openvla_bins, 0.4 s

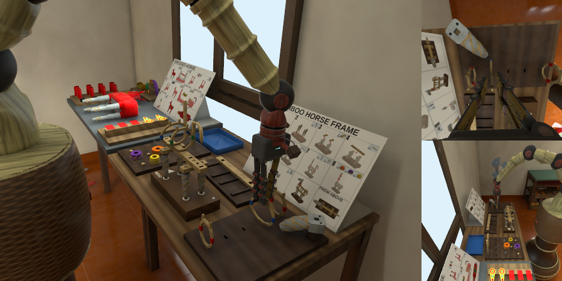R 149 146 848, -3 91 42, -85 20 -50, 22. Base. Camera 1320, 2 -91 -42

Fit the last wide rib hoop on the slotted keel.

128 137 132 128 128 128 42 128 128 128
